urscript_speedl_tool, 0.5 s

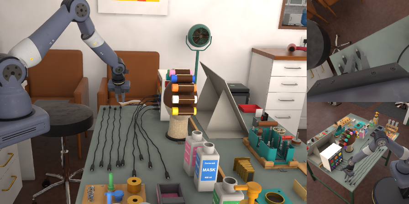R -162 494 1469, 3 92 39, 100 1 -9, 19. Base. Camera 545, 1 32 95, 100 -4 0

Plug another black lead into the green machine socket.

speedl(in_tool([-0.022, 0.003, 0.052, 0.11, 0.02, -0.31]), a=5)
rq_move(211)
set_base([0.000, 0.000, 0.000])
